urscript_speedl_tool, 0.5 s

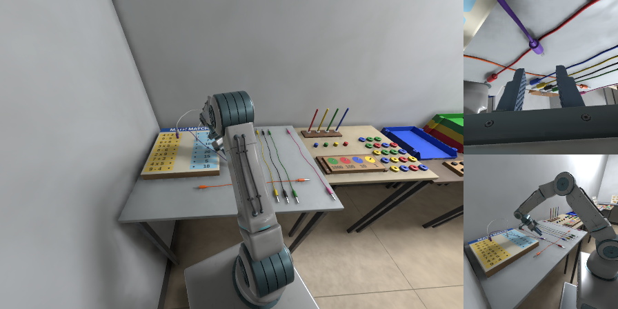R 12 524 539, 52 74 -42, 64 -1 77, 36. Base. Head -23 43. Camera 587, 0 68 73, 100 0 0

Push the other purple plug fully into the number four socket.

speedl(in_tool([0.005, -0.002, 0.014, -0.04, 0.04, -0.04]), a=5)
rq_move(194)
set_base([0.000, 0.000, 0.000])
set_head([0.00, 0.00])
